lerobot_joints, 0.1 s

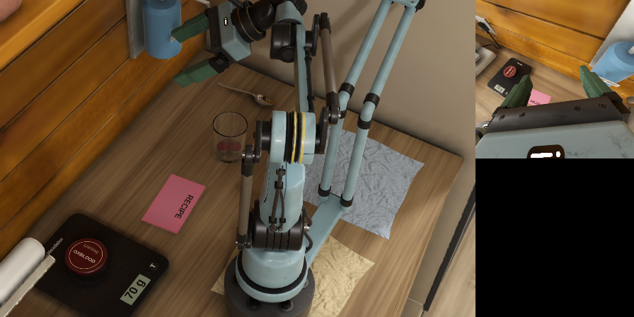R joints 63 -10 101 55 93 80, 291 -181 288, 71 42 -57, 57 -81 11, 94. Camera -280 694 1206, 30 -59 -75, -87 -50 4
{"j1.pos": 62.6, "j2.pos": -9.6, "j3.pos": 100.7, "j4.pos": 55.1, "j5.pos": 92.5, "j6.pos": 80.2, "grip.pos": 100}

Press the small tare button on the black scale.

{"j1.pos": 62.0, "j2.pos": -12.1, "j3.pos": 101.7, "j4.pos": 54.6, "j5.pos": 92.0, "j6.pos": 80.5, "grip.pos": 57}
